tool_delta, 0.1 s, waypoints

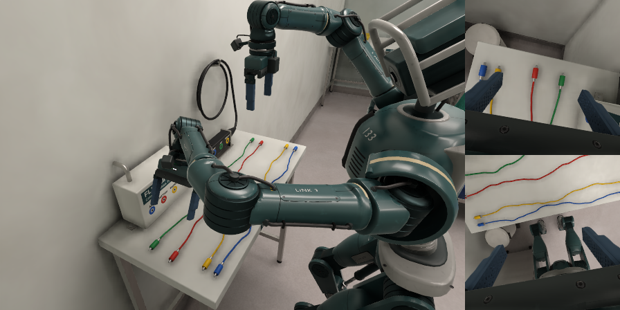R 73 284 726, 0 100 0, 47 0 88, 110. L -165 504 523, -23 87 -43, -88 1 47, 110. Base. Camera 1508, -1 55 84, 100 1 0

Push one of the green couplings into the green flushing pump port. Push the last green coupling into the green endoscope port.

R500500500 L499500499500500500500 B500501500
